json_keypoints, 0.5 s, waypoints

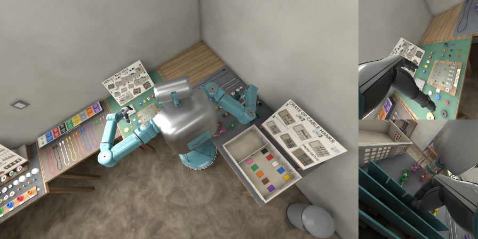R -47 -460 69, -2 4 -100, -2 100 4, 0, tips 15 40 124, 21 53 125, 4 53 125. L 348 345 287, 0 0 -100, -83 56 0, 96, tips 15 12 123, 21 -106 124, 4 -106 125. Base. Camera -440 107 1450, 41 -6 -91, -51 -84 -17
{"right": {"points": [-43.9, -465.1, 188.4, -46.3, -470.0, 68.1, -46.8, -450.0, 68.9], "thumb": [15.4, 39.8, 123.8], "index": [20.8, 52.6, 125.4], "middle": [4.3, 52.8, 125.1]}, "left": {"points": [348.0, 345.2, 407.4, 300.4, 377.6, 287.2, 396.5, 312.7, 287.6], "thumb": [15.2, 12.0, 123.1], "index": [21.2, -105.7, 124.2], "middle": [4.1, -106.2, 125.3]}, "base": [0.0, 0.0, 0.000]}

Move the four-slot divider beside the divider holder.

{"right": {"points": [-44.7, -464.4, 181.2, -46.3, -470.1, 60.9, -46.6, -450.1, 61.6], "thumb": [14.4, 39.9, 123.8], "index": [20.8, 51.6, 125.4], "middle": [4.3, 51.8, 125.0]}, "base": [-0.2, 0.2, -0.001]}
